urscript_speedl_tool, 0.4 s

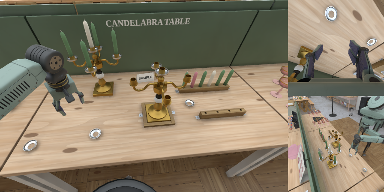R -317 433 383, -12 98 14, -74 0 -67, 76. Base. Camera 1352, 0 70 71, 100 0 0

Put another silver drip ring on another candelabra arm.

speedl(in_tool([-0.047, 0.244, 0.112, -0.03, 0.00, -0.14]), a=5)
rq_move(93)
set_base([0.000, 0.000, 0.000])
